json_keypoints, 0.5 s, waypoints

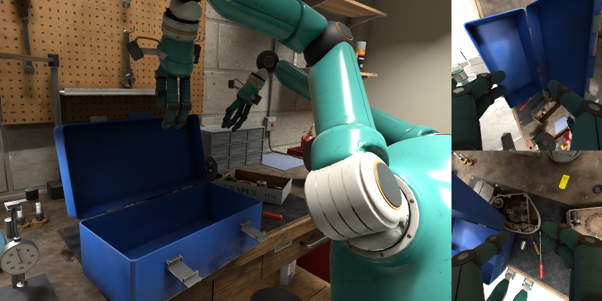R 626 -63 287, 30 37 -88, 41 -88 -23, 46, tips 0 -33 146, 12 30 146, -12 30 146. L 395 318 374, 42 -10 -90, 88 -20 43, 60, tips 0 39 146, 12 -38 147, -12 -37 147. Camera -135 639 446, 72 -65 -23, -66 -75 5
{"right": {"points": [590.0, -106.8, 392.4, 612.9, -33.6, 294.5, 639.7, -92.0, 279.3], "thumb": [0.0, -33.0, 145.6], "index": [11.5, 30.1, 146.2], "middle": [-11.5, 30.1, 146.2]}, "left": {"points": [344.1, 329.4, 482.2, 429.6, 309.7, 391.2, 359.6, 325.7, 356.8], "thumb": [0.0, 39.2, 145.8], "index": [11.5, -37.6, 146.5], "middle": [-11.5, -37.5, 146.5]}}

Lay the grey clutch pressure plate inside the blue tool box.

{"right": {"points": [614.8, -84.8, 340.6, 637.6, -11.6, 242.1, 664.4, -73.2, 226.6], "thumb": [0.0, -33.4, 145.8], "index": [11.5, 32.2, 146.4], "middle": [-11.5, 32.2, 146.4]}, "left": {"points": [344.2, 329.2, 483.2, 429.7, 309.2, 392.1, 359.1, 325.4, 357.6], "thumb": [0.0, 40.0, 145.0], "index": [11.5, -37.9, 146.5], "middle": [-11.5, -38.0, 146.3]}}
